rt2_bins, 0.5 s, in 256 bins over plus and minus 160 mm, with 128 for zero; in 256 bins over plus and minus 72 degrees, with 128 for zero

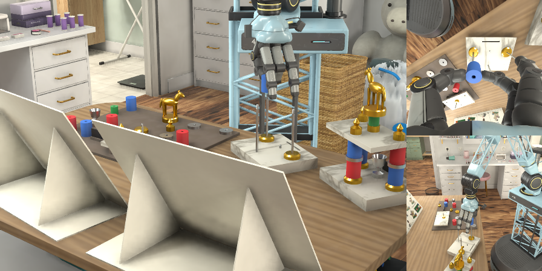R 634 -16 193, 0 0 -100, 91 42 0, 27, tips 0 -27 157, 30 96 176, 0 23 159, -30 95 176. Camera 2351 1 659, -94 -10 -34, -10 99 -2

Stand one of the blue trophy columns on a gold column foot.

0 126 128 117 128 128 128 234 128 128 128 128 128 128 128 128 128 128 128 128
